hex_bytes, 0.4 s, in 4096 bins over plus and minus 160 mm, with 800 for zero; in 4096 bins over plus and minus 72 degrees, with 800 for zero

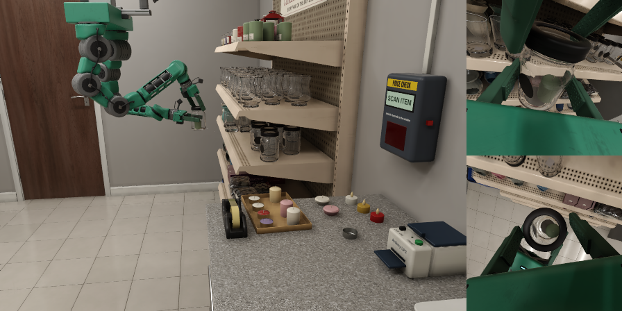R -196 290 1935, 38 89 26, 59 -2 -81, 90. L -192 350 1932, 99 14 -9, -9 0 -100, 79. Base. Camera 440, 0 28 96, 100 1 0

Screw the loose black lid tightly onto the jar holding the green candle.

7ED7FE7F584E68670F23B8008008008008008006C5800800800
